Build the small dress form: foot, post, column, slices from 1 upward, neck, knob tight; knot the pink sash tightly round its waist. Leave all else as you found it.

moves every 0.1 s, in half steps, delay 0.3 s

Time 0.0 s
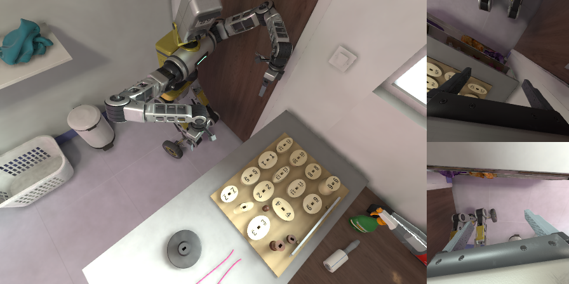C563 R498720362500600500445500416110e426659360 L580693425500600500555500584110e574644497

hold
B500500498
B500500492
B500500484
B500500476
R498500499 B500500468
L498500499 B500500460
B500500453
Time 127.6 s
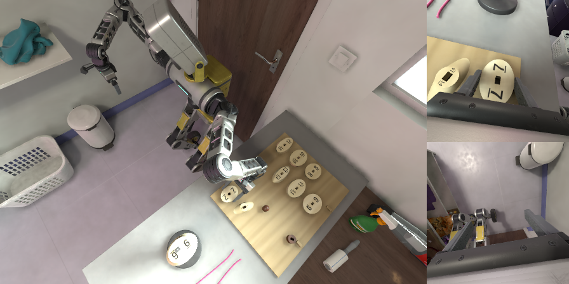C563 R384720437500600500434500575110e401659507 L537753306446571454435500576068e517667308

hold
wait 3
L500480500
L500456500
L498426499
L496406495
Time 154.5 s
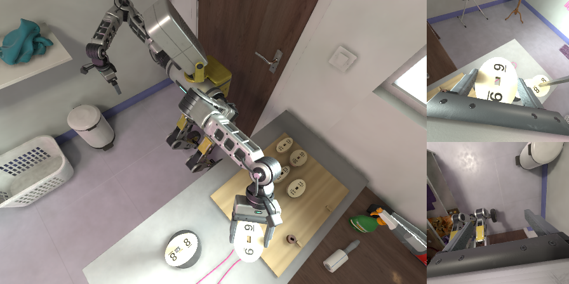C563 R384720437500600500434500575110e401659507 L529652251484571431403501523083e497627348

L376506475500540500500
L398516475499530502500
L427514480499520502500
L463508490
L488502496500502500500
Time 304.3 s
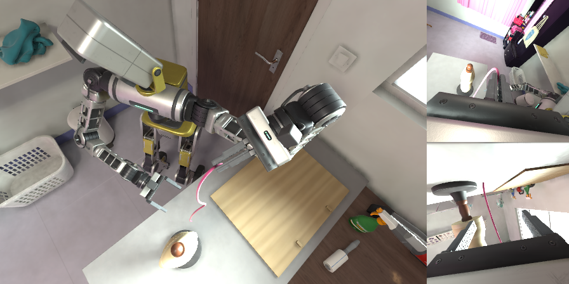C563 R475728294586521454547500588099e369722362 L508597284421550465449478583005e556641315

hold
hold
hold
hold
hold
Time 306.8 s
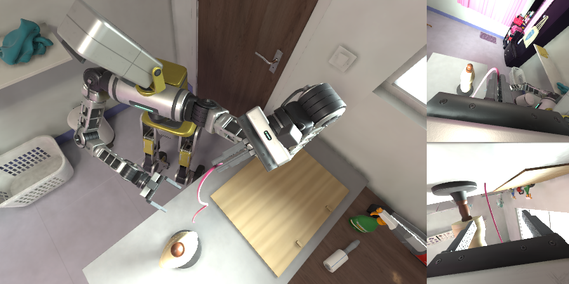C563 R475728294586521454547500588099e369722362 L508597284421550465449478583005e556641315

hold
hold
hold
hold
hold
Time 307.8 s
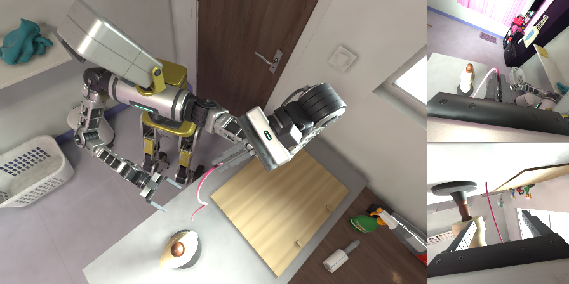C563 R475728294586521454547500588099e369722362 L508597284421550465449478583005e556641315

hold
hold
hold
hold
hold
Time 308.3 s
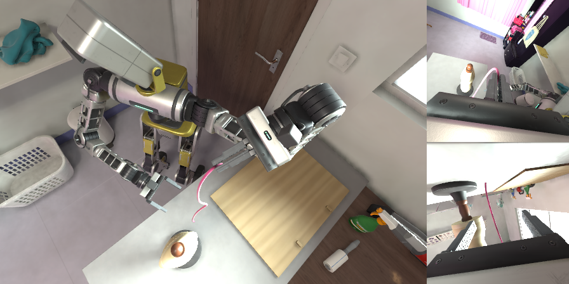C563 R475728294586521454547500588099e369722362 L508597284421550465449478583005e556641315

hold
hold
hold
hold
hold
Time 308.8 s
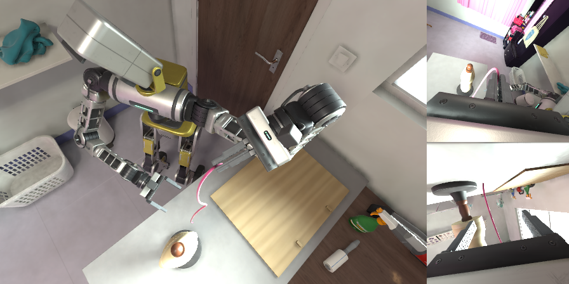C563 R475728294586521454547500588099e369722362 L508597284421550465449478583005e556641315

hold
hold
hold
hold
hold
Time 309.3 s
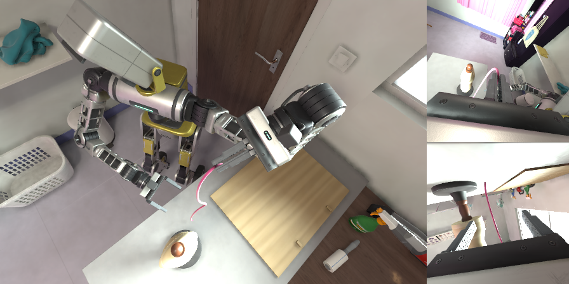C563 R475728294586521454547500588099e369722362 L508597284421550465449478583005e556641315

hold
hold
hold
hold
hold
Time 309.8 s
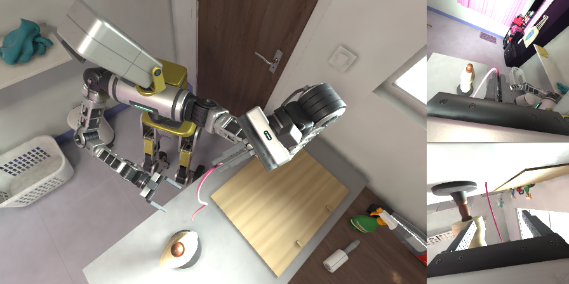C563 R475728294586521454547500588099e369722362 L508597284421550465449478583005e556641315

hold
hold
hold
R508494484503496508497
R519490467507490517500
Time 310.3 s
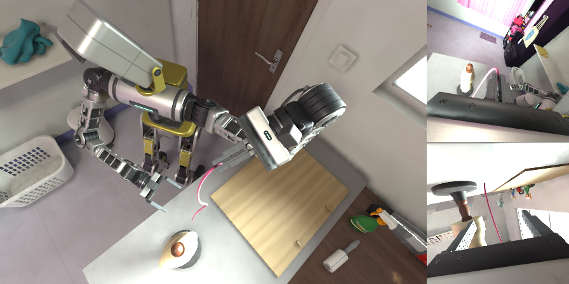C563 R475728294586521454547500588099e369722362 L508597284421550465449478583005e556641315

R526486453510484525497
R527484447510482528494
R525484452511484526500e535426419
R520486461510486521500
R509492478505492512500
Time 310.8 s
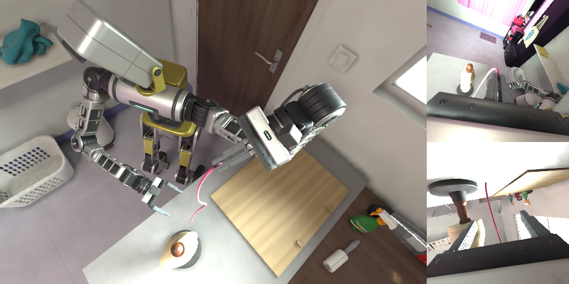C563 R479726286586535463539501592090e374711345 L508597284421550465449478583005e556641315

hold
R500500500
hold
hold
hold
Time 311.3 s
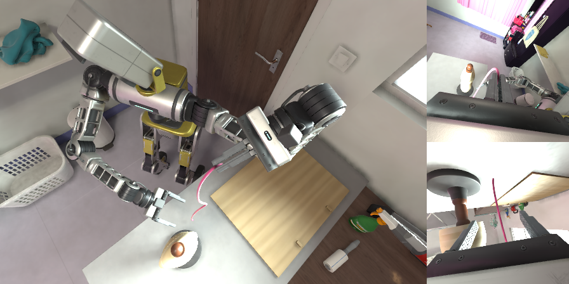C563 R482723279584547473531500595090e379703337 L508597284421550465449478583005e556641315

hold
hold
hold
R516516495494500486482
R534534486490500470460
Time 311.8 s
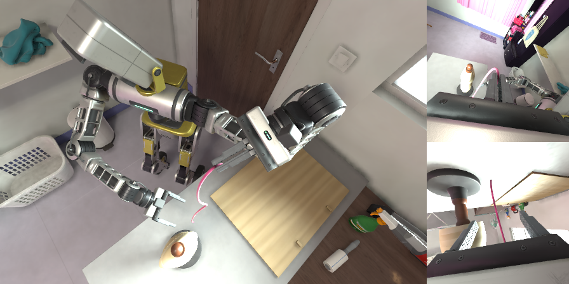C563 R483723279584547472531500595090e379703337 L508597284421550465449478583005e556641315

R551542479489500465500
R559538476488500467491
R560528479492500480500
R552516482497502492500
R531504489
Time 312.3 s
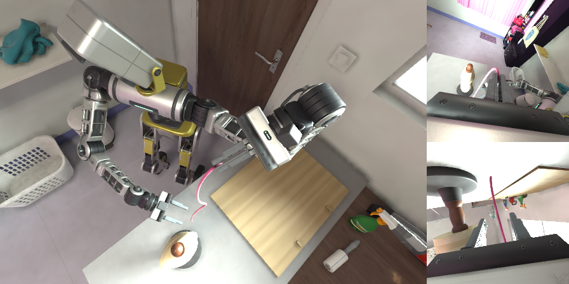C563 R489729277591530471531500595050e387713342 L508597284421550465449478583005e556641315

R511502497
hold
R500500500500500500460
hold
hold
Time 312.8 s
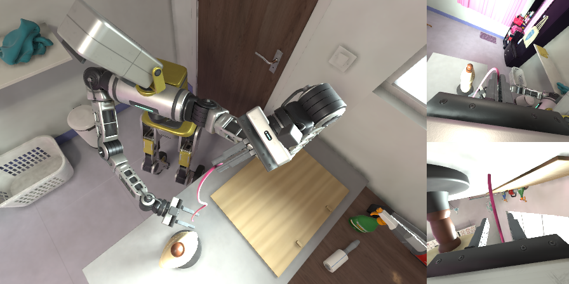C563 R500733273593520469532500595041e402716345 L508597284421550465449478583005e556641315

hold
hold
hold
R503496508498500495500 L501506498495494493500e507498508
R503490515497500489500 L503512495489490483500
R504482527494500486500 L505520491484488478500e512500515
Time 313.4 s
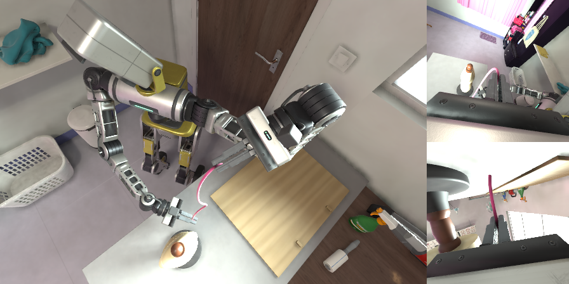C563 R500733273593520469532500595005e402716345 L508597284421550465449478583005e556641315

R501476537495500484500 L505530482484486478500
R497474546497500485500 L510540476484486478500
R491470549496500487500 L510546471486488479500
R479468550495500488500 L514552464489488477500
R464466549497498489500 L517556457492488476500
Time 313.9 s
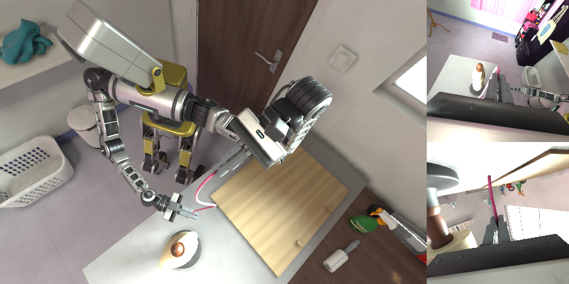C563 R500729280594509468532500595005e400723352 L509603281434557451439497579005e559643318

R447466542497496492500 L520558452498490474500
R430468536498496495500 L522560448503492472500
R415470530499496497500 L523562442508492471500
R401472526499494497500 L523564438511492470500
R392474521500494500500 L521564437513492471500
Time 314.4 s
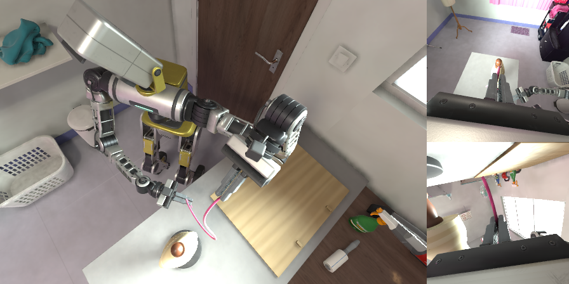C563 R493721291595500469531500595005e389727358 L513616272451565441433516572005e562647320

R389478519502494501500 L519566436515492472500
R389482519502494501500 L517566437515494474500
R391486520499494502500 L511568438515496476500
R397490521499494502500 L504568439515496479500
R406496521500494500500 L498566443516496481500
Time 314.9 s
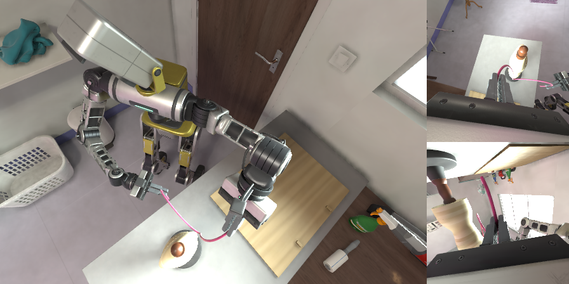C563 R466714298596499472528500596005e367725368 L519634255476581447434526570005e559649315

R417500522500494500500 L490564445514496485500
R427502523 L482562448512498486500
R443500523501494498500 L472560450512498490500
R458500521499492497500 L461556449511498492500
R474498516498492499500 L452550449509498496500
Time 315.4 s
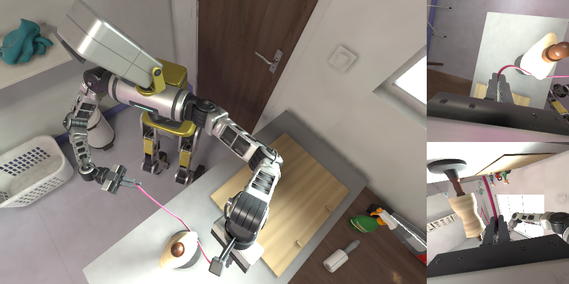C563 R438712305597501478522500597005e351719383 L519654238495592460437528572005e549650306

R486496513500492500500 L442544450508500497500
R502492510500492500500 L436536454505500498500
R512492508500492500500 L430530457503500499500
R522488509500490500500 L423522465501500503500
R528486507500490500500 L420514477500500504500
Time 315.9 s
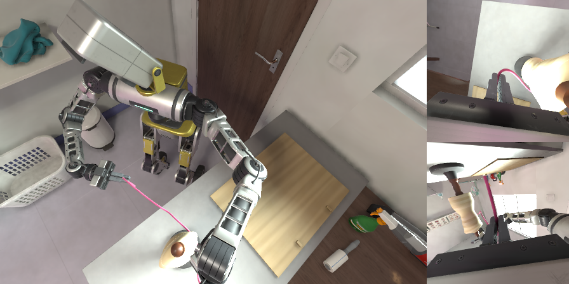C563 R430711310599500484516500599005e348718385 L506668224500595470437524574005e533650296

R534486508500490500500 L421508488497502505500
R538488508500490500500 L420504499497502505500
R541486508500490500500 L419502513498500508500
R542486506500492500500 L421504522499500506500
R545486505500492500500 L426506534502502505500
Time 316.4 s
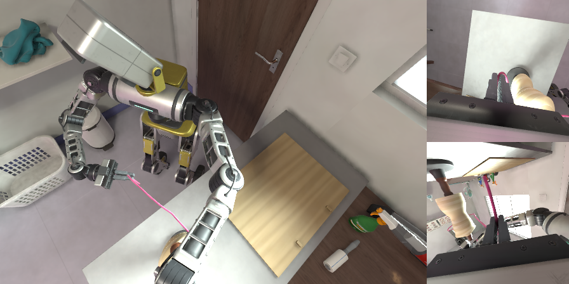C563 R437708312600500493507500600005e351718379 L485672217497595470437522575005e518650291

R546486506500494500500 L431510543505502503500
R547486504500496500500 L438516551508500502500
R549486505500494500500 L443520558511500501500
R549486500 L454524568514500498500
R549486500500496500500 L464528574515500497500e504510500
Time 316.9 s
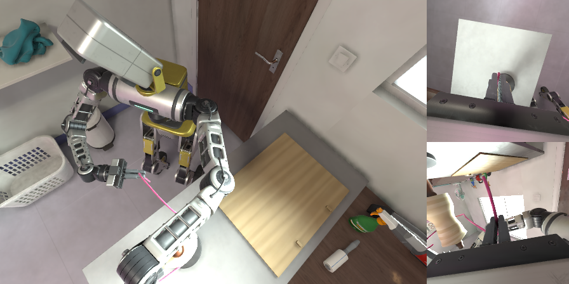C563 R448705314600500500500500600005e354719373 L467674224493595471437518575005e513651290

R549486500500496500500 L476534578515500497500e519500503
R549486500500496500500 L488538579515500497500e529488506
R547486500500496500500 L499540580515500497500e533498506
R544486498 L510542581515500497500e539506507
R540486496500498500500 L522546576514500498500e545504509
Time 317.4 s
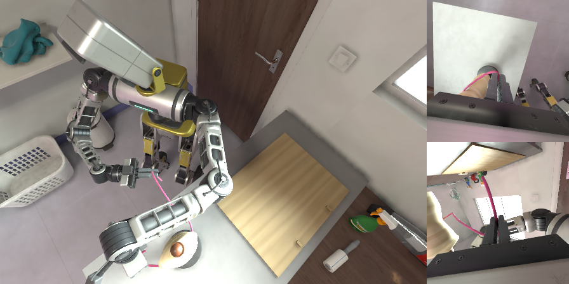C563 R463701314600500505495500600005e362720363 L455682245496599483437510577005e516653290

R536486496 L533544571512500499500
R531486491 L541542564508500502500
R525486486 L547538558503500504500
R519488476500502500500 L551534549497500510500
R514490464 L553528541491502518500
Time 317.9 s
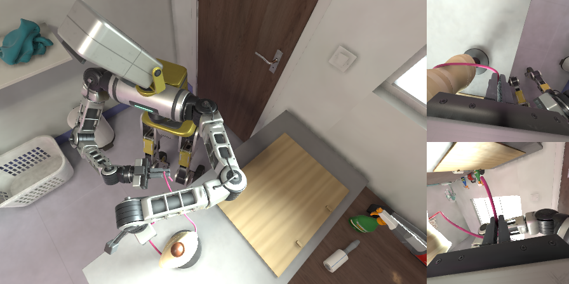C563 R473697314600500507493500600005e368719357 L459692264498600494437504578005e526655292

R508492454498502499500 L553522532485502526500
R502494447498504499500 L552514526482500531500
R496492442500506500500 L546508519483494534500
R493490440502506501500 L540504514486488536500
R488486444504506505500 L530502507492482537500
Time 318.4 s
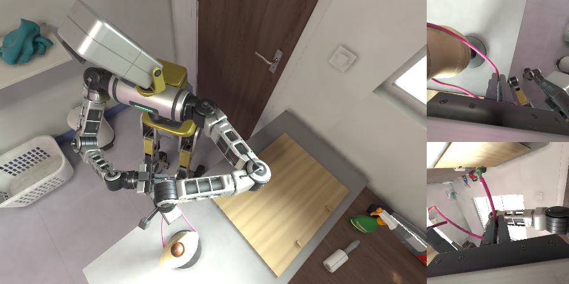C563 R478694306600500506494501600005e374716350 L473701277485598488438500578005e549662303

R485482450504508505500 L524500501501474537500
R483478455504510505500 L517500497513468536500
R482476461504510505500 L511500497521464533500
R484472465498510504500 L505500494529460531500
R490470468491510500500 L506498492535460529500
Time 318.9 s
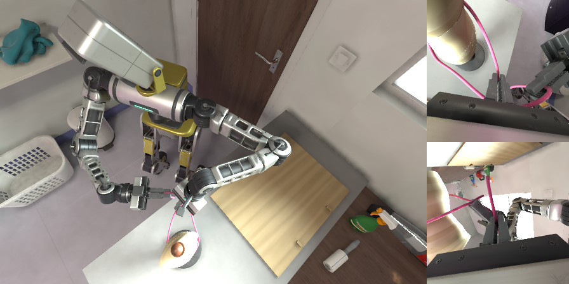C563 R475691291600502501499499600005e377711344 L483702280457586474429485569005e569664327

R495468470483510494500 L506500492537464528500
R500470473476508490500 L509502491541466525500
R507472477469508486500 L509504491541470521500
R513472480465506484500 L510504494540474518500
R522476484465506484500 L509504496536480514500
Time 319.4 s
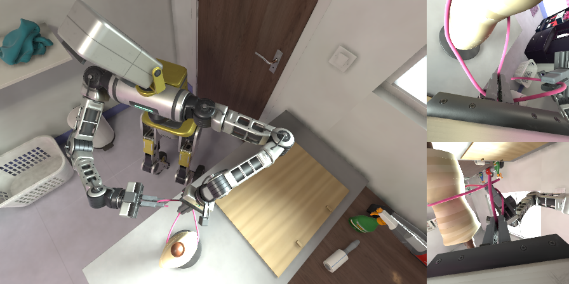C563 R472683281600502492508504600005e376706340 L485702278441578479420449532005e573664335

R530480486469506486500 L509504496530484511500
R537486490477504488500 L506504496523486507500
R544492493485502490500 L504502497518490505500
R545496496490502493500 L503500499513494502500
R542498497494504495500 L500500500509496500500
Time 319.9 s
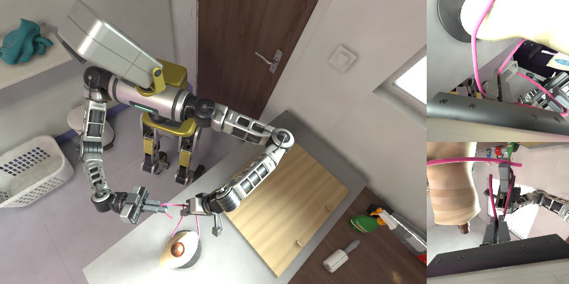C563 R478676276598485488517534593005e389710340 L487703276432573492428432490005e573665334

R532500499498504495500 L500500500505496498500
R522500500498502495500 L500500500504496500500
R512502499
hold
hold
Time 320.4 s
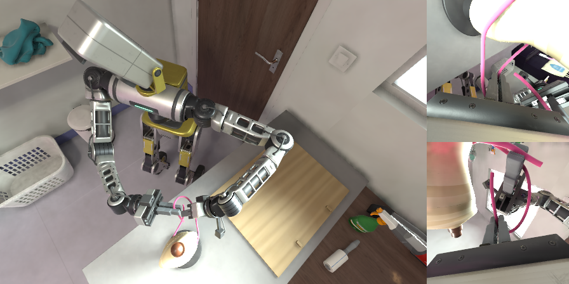C563 R488675275596477486522539590005e398711340 L488703276432573495429433479005e572665333

hold
R500504496505500503500
R500510491512502506500 L501498503
R502518487513504509500 L500498504
R504524484513502509500 L499496506
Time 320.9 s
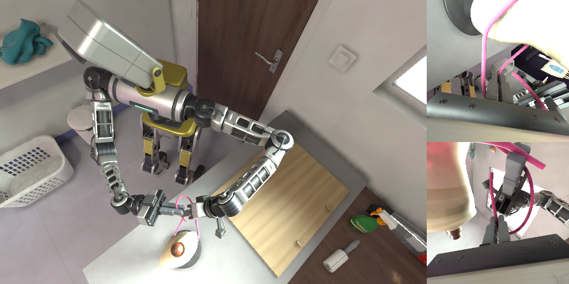C563 R489676274596477486522538590005e399711339 L488703276432573495429433478005e572665333

R504530479517502511500 L499496506
R504532479519504512500 L499496506
R504534484520504517500 L498494508501500498500
R503536486520504522500 L498494508502500496500
R502538487522506527500 L496496507500500496500
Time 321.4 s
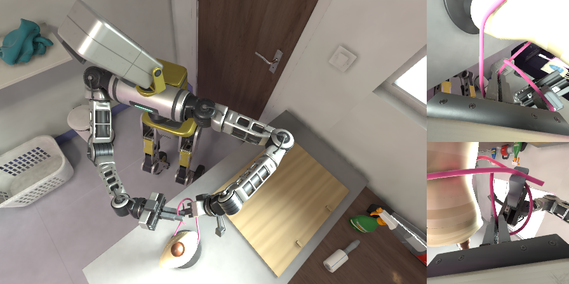C563 R490682270597488481521527594005e397708338 L488702277432573495429433478005e573665334

R504540493523506530500 L496496507500500496500
R504542497522504532500 L497496505501500494500
R505546498521504533500
R506552496520504535500 L500500500501500498500
R509554500518504534500
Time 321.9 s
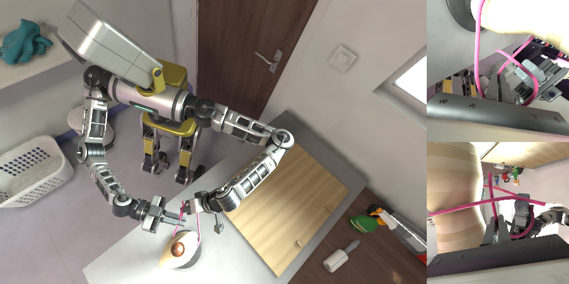C563 R491693267596517477521511597005e390698332 L487701279435576496427436478005e572664334

R510552503514504534500
R508550502514502534500
R504540500514502534500
R501532498512502533500
R500518500507502522500 L499496502
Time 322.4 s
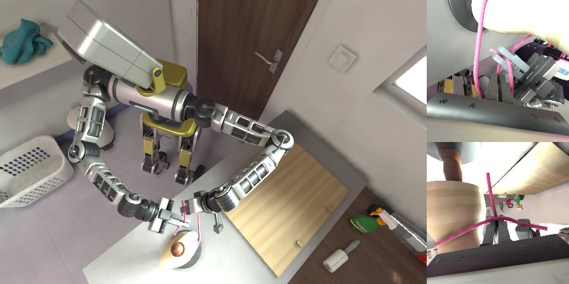C563 R493707268585549480522502598005e393686327 L487701279436577496426437477005e572665333

hold
hold
hold
R501508498500500500515
hold
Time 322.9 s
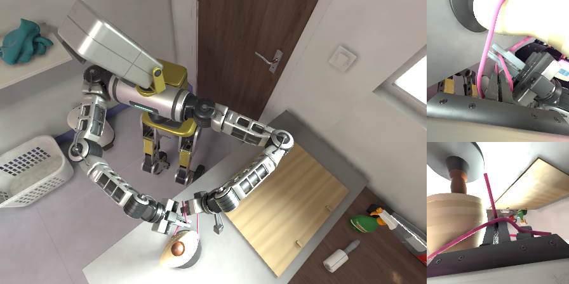C563 R493710268576563482523500597005e398680325 L487702279436577496426437477005e572665333

hold
hold
R497498501
R482486504
R464470509
R454460510
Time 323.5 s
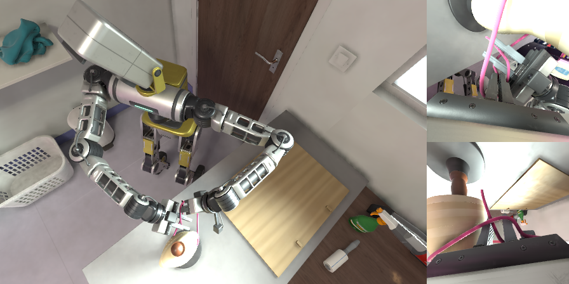C563 R493711268576563482523500597020e398681325 L487701279436576496426437478005e572664333

R449458512499500497500
R440464507497498487500
R430472500496496478503
R430490496494494468500
R437508495494494463506
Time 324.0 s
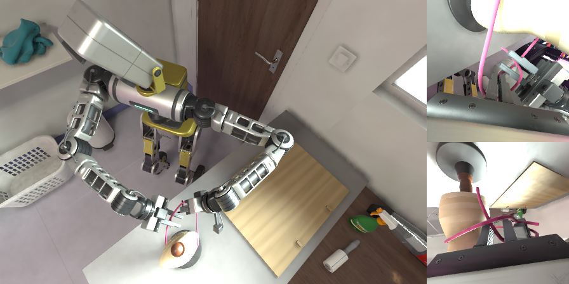C563 R484703270576562481523501597020e387678326 L487701279435576496426436478005e572664333

R444532496494496463500
R450544497492496462503
R457548496493498465500
R463542497494498472500
R479524498497498485500
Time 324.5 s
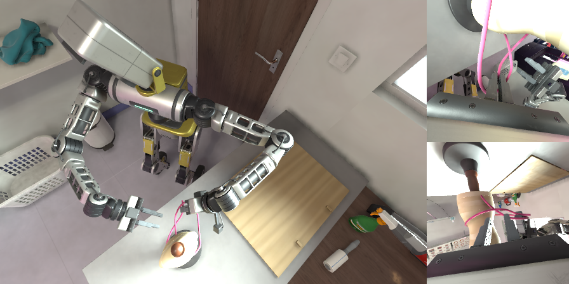C563 R465704269592534482519500598030e372699337 L487701279436576496426436478005e572664333

hold
hold
R502500501500500500500
R500500500
hold
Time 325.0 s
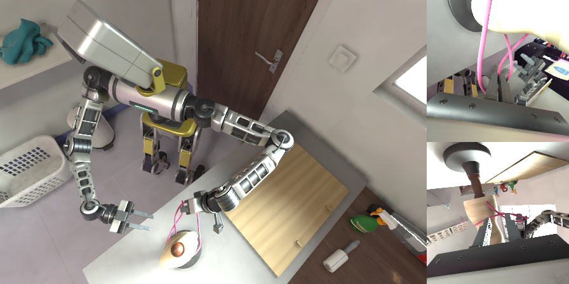C563 R459711268597517482518500598030e373707342 L487701279436576496426436478005e572664333

R503500499500502500500
R512502499497512496500
R521504498496522494500
R527504496496528491500
R529504497495530488497
R530504498495532488500
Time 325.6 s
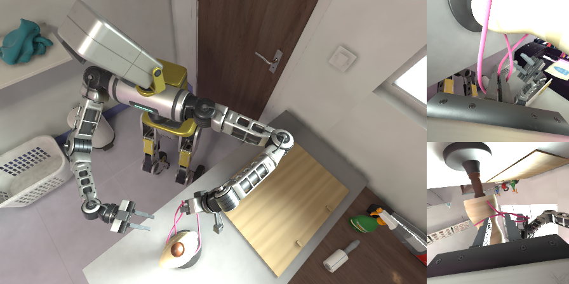C563 R460711268596515477524501597030e373710345 L487701279436576496426436478005e572664333

R529504497495532488500
R526502498497530489500
R522506496497528492500e502498501
R524498497494522490500e527516509
R533496492494520490500e576556537
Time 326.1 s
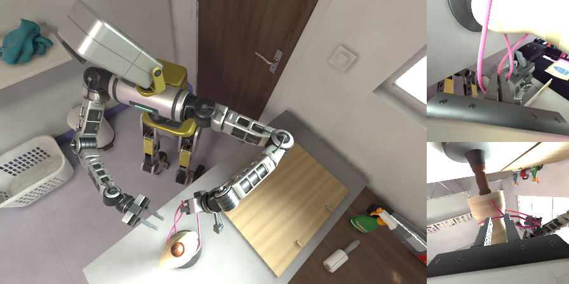C563 R468712267586505450550501586027e374715349 L487701279436576496426436478005e572664333

R536502482496520494500e598562541
R532506472499514497500
R532502469
R532498469
R526498475
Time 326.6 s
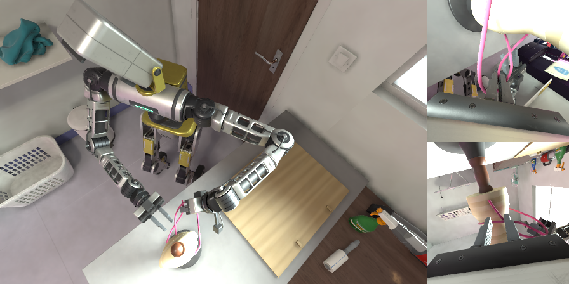C563 R477713265575497434566500575027e389724354 L487701279436576496426436478005e572664333

R514500487
hold
R500500500
R500500500500500500473
hold
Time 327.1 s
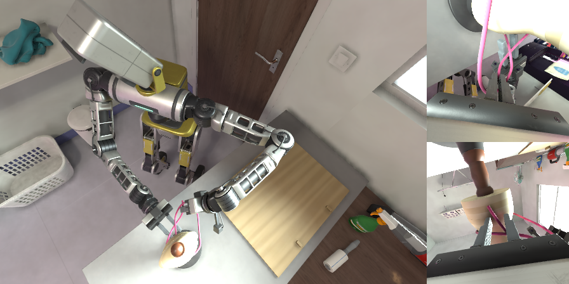C563 R483712258574496433567500574027e393720349 L487701279436576496426436478005e572664333

hold
hold
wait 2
R508496506500490500500 L500498500491508500500
R509498509500482500500e428398421 L500496500481516502500
R492504503502482501500e431362411 L501494498477518502500
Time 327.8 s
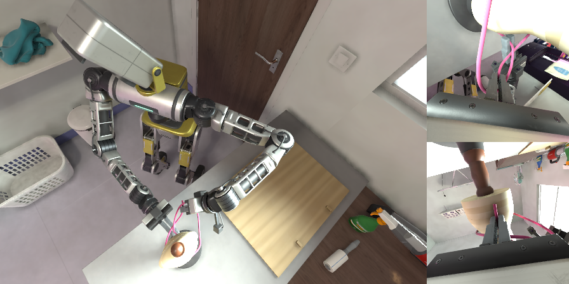C563 R483712258574496433567500574005e393720349 L487701279436576496426436478005e572664333

R481506506503478504500 L502490496474520502500
R477506511502472505500 L505484496470526502500
R477508518503468504500 L507480495465528502500
R477508522503468504500 L508476493462528503500
R477508522503472504500 L508474493461530502500
